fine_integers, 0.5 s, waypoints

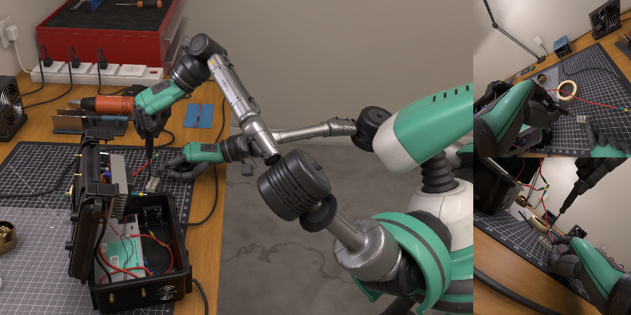R 665 334 -8, 35 39 -85, 56 64 52, 0, tips 33 78 94, 29 110 121, 5 40 64, -10 37 59, -22 37 55. L 657 409 167, 8 7 -99, -43 -90 -10, 2, tips 18 -37 124, 15 -63 125, 7 -45 63, -10 -42 56, -22 -42 51. Camera -68 869 685, 58 -58 -56, -69 -72 3
66496,33409,-755,10049,26662,7543,0,3259,7786,9423,2880,11014,12093,537,4043,6421,-1015,3731,5889,-2221,3712,5467,65661,40879,16687,-29769,6866,-931,228,1757,-3690,12382,1518,-6298,12527,680,-4537,6298,-1045,-4250,5614,-2190,-4161,5122

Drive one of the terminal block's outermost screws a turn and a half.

66476,33442,-1089,10128,26731,7406,0,3282,7887,9433,2863,10491,12265,538,4045,6412,-1024,3737,5868,-2173,3682,5508,65824,40827,16263,-29899,6911,-404,0,1854,-5510,11669,1862,-4281,11781,674,-4465,6368,-1019,-4238,5614,-2117,-4054,5281
